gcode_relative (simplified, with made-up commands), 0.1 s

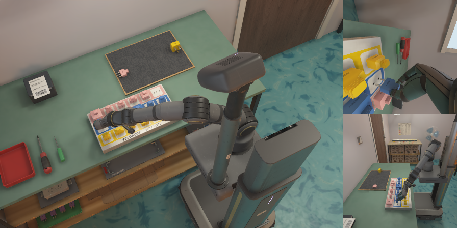R 391 489 95, 73 2 -69, -2 100 0, 4, tips 14 26 105, 13 51 106, 5 34 54. Base. Camera -456 517 1415, 48 -21 -85, -44 -90 -3

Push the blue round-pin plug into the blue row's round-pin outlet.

G91 G1 X-0.6 Y-0.2 Z-1.3 A0.0 B0.0 C0.0 S0.0
